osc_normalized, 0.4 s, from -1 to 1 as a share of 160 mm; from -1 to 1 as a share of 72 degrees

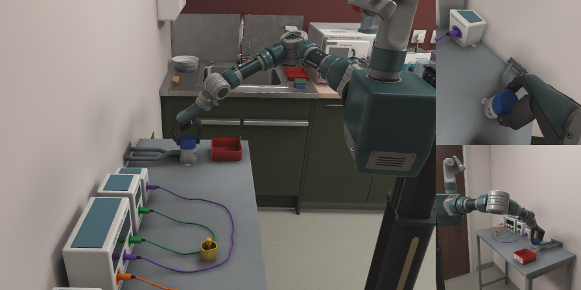R 588 -275 83, 0 -1 -100, 98 20 0, 52, tips 16 13 124, 24 80 125, 7 80 125, -10 42 56, -22 41 51. Base. Camera 353 921 685, 9 -89 -45, -99 -11 2

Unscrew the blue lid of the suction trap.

[0.004, 0.000, 0.008, -0.002, 0.002, 0.349, 0.22, 0.000, 0.000, 0.000, 0.000, 0.000, 0.000, 0.000, 0.000, 0.000, 0.000, 0.000, 0.000, 0.000, 0.000, 0.000, 0.000, 0.000, 0.000]
